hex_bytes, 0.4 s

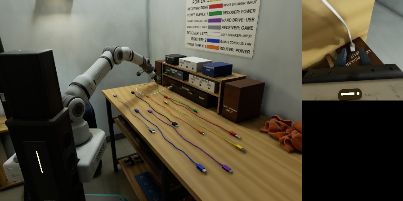R 19 434 1625, 35 71 61, -39 -48 79, 33. Base. Camera 491, -1 36 93, 100 3 0

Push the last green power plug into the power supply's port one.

8FB72538FA1C6CD97DB18800800800
